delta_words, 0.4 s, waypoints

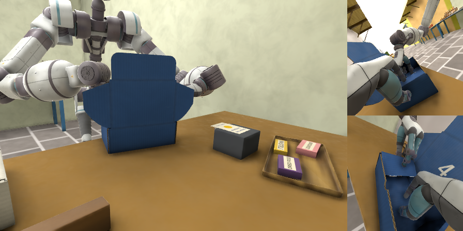R -150 252 681, 1 100 -1, 97 -1 -25, 16, tips 21 33 153, 23 84 155, 9 55 93. L -22 192 742, -35 92 -18, 82 40 41, 17, tips 22 -33 152, 22 -86 154, 9 -54 89. Base. Camera 276, 1 24 97, 100 -4 0

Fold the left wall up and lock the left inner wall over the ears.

R left 2 down 15 tipaway 0 open 1t500498501i500497500m500500500 L right 4 down 15 tipaway 2 tipright 3 close 4t500497500i500505500m500499496 B500500500
